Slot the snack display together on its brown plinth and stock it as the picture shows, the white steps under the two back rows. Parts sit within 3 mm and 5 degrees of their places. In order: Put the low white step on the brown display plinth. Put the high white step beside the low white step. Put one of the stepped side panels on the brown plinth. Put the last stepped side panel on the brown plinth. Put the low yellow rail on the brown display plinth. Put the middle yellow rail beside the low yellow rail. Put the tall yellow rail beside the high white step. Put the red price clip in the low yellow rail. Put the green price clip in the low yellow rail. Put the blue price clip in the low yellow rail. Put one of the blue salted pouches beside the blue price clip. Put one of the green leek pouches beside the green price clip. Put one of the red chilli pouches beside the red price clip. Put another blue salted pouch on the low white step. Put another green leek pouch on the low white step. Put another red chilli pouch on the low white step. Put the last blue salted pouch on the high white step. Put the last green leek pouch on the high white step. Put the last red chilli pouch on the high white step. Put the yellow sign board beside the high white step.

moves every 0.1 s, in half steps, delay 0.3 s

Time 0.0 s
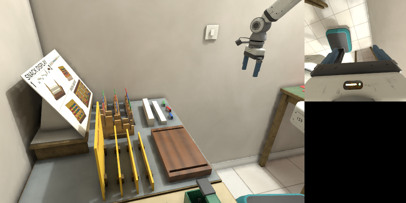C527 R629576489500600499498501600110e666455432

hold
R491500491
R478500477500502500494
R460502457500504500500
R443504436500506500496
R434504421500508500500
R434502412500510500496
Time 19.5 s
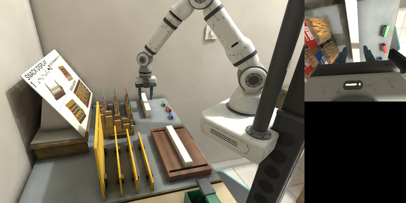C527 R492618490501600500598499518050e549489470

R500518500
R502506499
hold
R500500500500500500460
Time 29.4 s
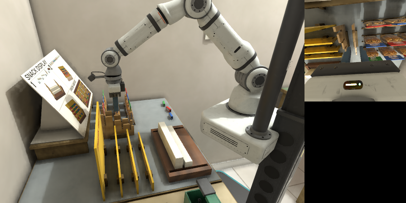C527 R461602438501600499477501597027e540495443

R500548500
R502542499
R500534500
R500518500
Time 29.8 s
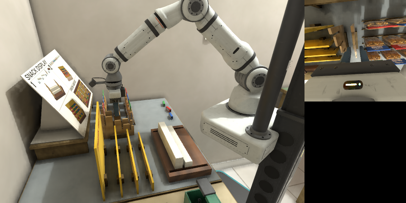C527 R461610438501600501477500597027e536499443

R500506500
hold
R500500500500500500474
hold
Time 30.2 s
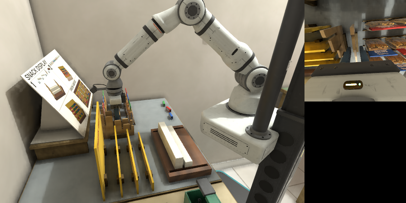C527 R461615438501600501477500597027e535501443

hold
hold
hold
hold
hold
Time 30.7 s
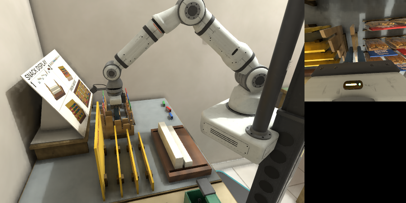C527 R461615437501600501477500597006e535501443

hold
R500482500
R500462500
R503440501
R506428499
R522418496
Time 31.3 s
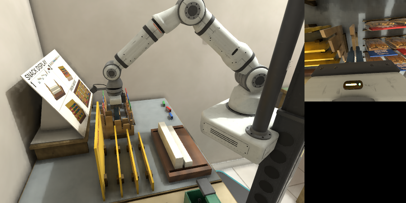C527 R461614437501600501477500597005e535500443

R543414493
R569430492
R586454490
R598478487
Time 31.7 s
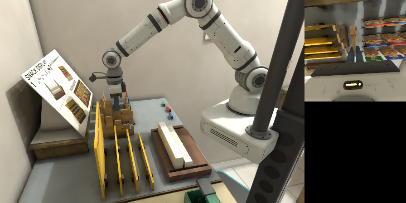C527 R464598437500600501477500597005e545490443

R601490485499500498500
R604496486
R605498488
R604498486
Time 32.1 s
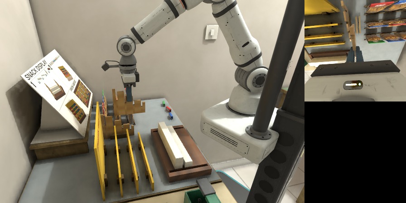C527 R482589435500600501477499597005e561479443

R602498487
R596502488
R585508488
R560516491
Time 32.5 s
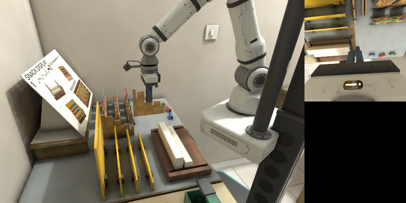C527 R501589432500600500477500597005e573473443

R538518495
R517512499
R504504500
hold
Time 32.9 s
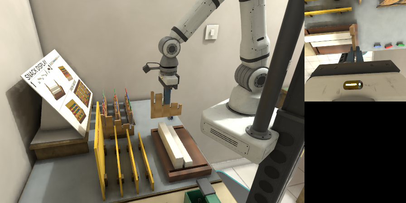C527 R519591430500600500477500597005e585469443

hold
hold
R500506500
R500512500
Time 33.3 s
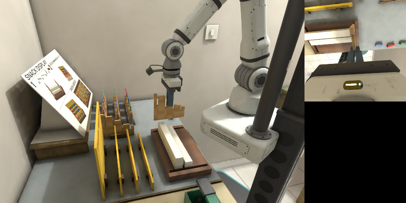C527 R520592430501600500477500597005e585469443

R500518500
R500520500498502501500
R500524500
R500528500500500500500
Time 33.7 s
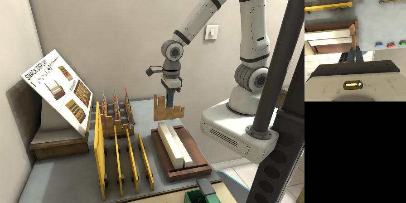C527 R520594430501600500477500597005e584469443

R500532500
R500532500
R500532500
R500530500
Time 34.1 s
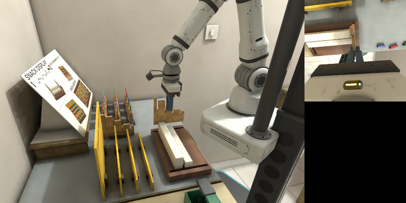C527 R520599430501600500478500597005e580470442

R500526500
R500522500
R502522499
R500520500
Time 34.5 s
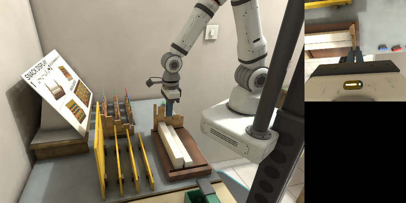C527 R520606430501600500477500597005e573473441

R500514500
hold
hold
R500500500
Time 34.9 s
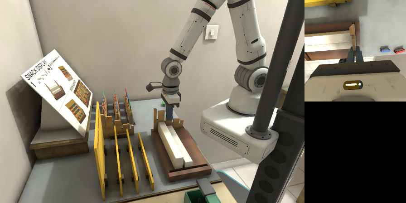C527 R520610430501600500477500597005e570474440

hold
hold
hold
R500500500500500500515
R500500500500500500511
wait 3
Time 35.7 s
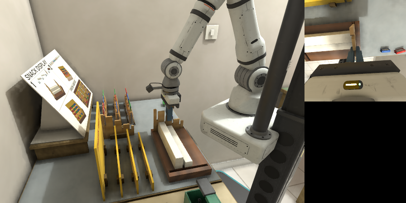C527 R520611430501600500477500597013e570475440

hold
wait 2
R500482500
R500462500
R496438500
